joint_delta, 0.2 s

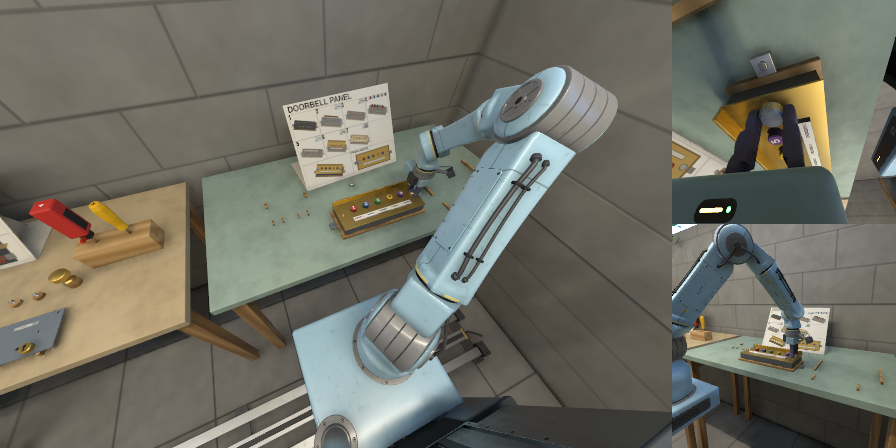R joints 67 36 37 109 -44 52 -112, 428 -311 61, 1 -1 -100, -100 9 -1, 25. Torso joints 475. Base. Camera 10 156 615, 57 -23 -79, -38 -93 0

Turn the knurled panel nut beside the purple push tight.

R487495482500522494571476 B500500500
